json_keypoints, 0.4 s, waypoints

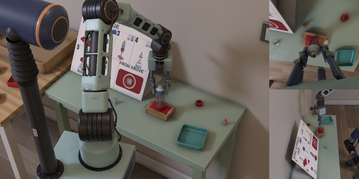R 501 -87 918, 0 0 -100, 17 -99 0, 41. Base. Camera -867 -442 2191, 70 24 -67, 29 -95 -3
{"arm": {"points": [501.0, -86.8, 1038.4, 496.5, -57.4, 918.3, 506.5, -117.0, 918.5]}, "base": [0.0, 0.0, 0.000]}

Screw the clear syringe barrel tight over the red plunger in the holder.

{"arm": {"points": [501.9, -86.5, 1037.4, 503.8, -75.5, 917.4, 501.5, -96.8, 917.3]}, "base": [-0.1, 0.0, 0.000]}
